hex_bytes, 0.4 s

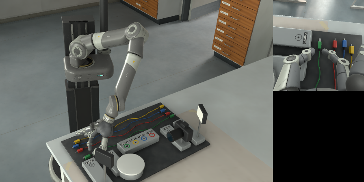R -174 1229 1234, -42 84 -35, -62 2 79, 22, tips 0 -24 176, 30 125 157, 0 21 178, -30 125 157. Base. Camera 1285, 2 57 82, 100 -4 0

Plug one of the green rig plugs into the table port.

86085D9359037FB693DAF800800800800800800800800800800800800800800800
